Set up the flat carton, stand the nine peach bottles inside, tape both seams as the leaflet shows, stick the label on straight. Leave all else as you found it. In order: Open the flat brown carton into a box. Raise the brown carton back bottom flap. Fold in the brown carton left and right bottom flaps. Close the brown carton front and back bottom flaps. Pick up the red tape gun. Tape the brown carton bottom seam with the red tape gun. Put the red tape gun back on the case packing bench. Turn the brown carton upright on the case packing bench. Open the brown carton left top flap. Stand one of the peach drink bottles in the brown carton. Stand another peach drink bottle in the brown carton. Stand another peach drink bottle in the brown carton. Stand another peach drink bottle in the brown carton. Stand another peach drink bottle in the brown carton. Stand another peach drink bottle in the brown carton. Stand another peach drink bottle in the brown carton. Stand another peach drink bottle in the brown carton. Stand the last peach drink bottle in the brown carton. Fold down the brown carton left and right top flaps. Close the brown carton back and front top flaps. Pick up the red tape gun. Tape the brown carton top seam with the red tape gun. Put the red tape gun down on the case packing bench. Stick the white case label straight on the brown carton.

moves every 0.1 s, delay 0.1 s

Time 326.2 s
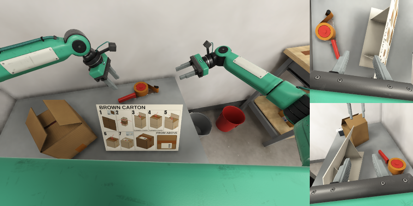C556 R530617375407531478477500597050e628594303 L457616358536593502505500400056e362565305 E502555

B501498488
B501498488
B502496475
B503494459
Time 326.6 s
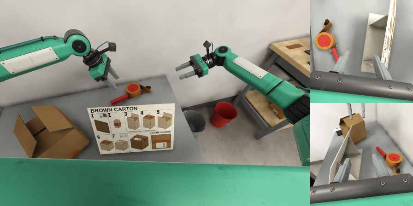C556 R530617375407531478477500597050e627594305 L457617359537593502505500400056e362565303 E502555

B504492447
B504491438
B504490434
B505490434
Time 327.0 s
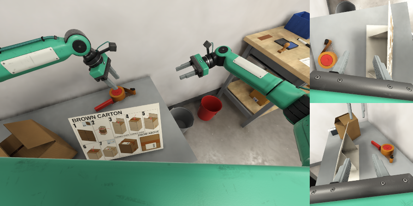C556 R531617375407531478477500597050e627594305 L457617359537593502505500400056e361565303 E502555

B505491439
B503493447
B502494460
B502496476
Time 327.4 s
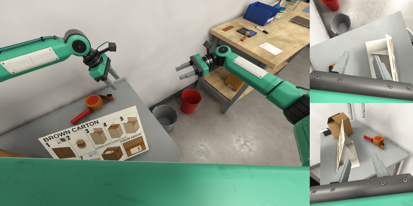C556 R530617375407531478477500597050e627594305 L457617358536593502505500400056e361565303 E502555

hold
hold
hold
hold
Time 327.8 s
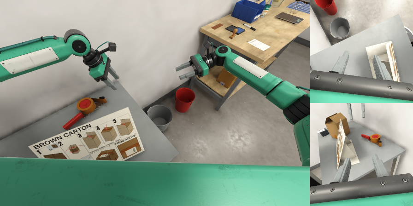C556 R530617375407531478477500597050e627594305 L457617358536593502505500400056e361565303 E502555

hold
hold
E512499
E538496
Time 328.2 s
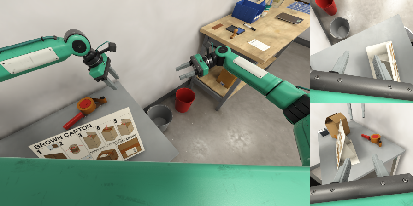C556 R530617375407531478477500597050e627594305 L457617359537593502505500400056e361565303 E502555

E572491
E600488
E615486
E610487
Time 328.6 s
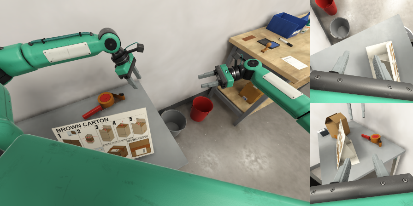C554 R556618367405531496496500600050e638594280 L481617364536593495486500401056e377565328 E513554

E587490
E553494
hold
hold
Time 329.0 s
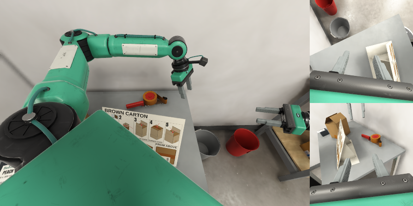C551 R610618327414531540542500591050e644595213 L542618359530593479443500418056e432566374 E540551

hold
hold
hold
hold
R500502498 L481515512499494508500
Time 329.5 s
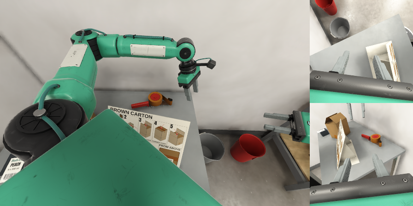C551 R613618323415531542545500590050e643595208 L546618358529593478440500420056e437566376 E541551

R500504498 L462531526498488516500
R499503499 L455536530498486519500
L454536530499485519500
L455536530500485519500e493502498
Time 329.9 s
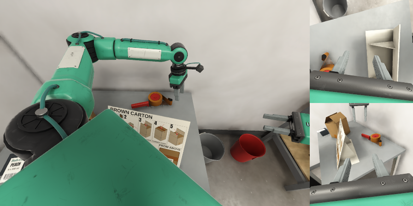C551 R613620323415531542545500589050e643596208 L533629367514597479454488412056e432568375 E541551

L456535530501485519500e497502499
L457534530502486519500e502505500
L456535530503486519500e503507500
L456535530505486519500e506506501
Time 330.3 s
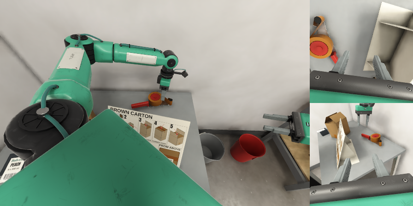C551 R613620323415531542545500589050e643596208 L511647382487597480483478404056e429569374 E541551

L456534530506486519500e507508501
L457533530507486518500
L457534530508486518500
L457534530509487518500
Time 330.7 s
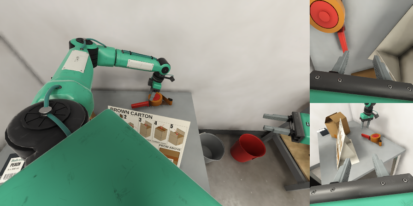C551 R613620323415531542545500589050e643596208 L491662396465592483510486401056e431573374 E541551

L459531528509489517500
L476518516506494511500
L492505504503498504500
hold
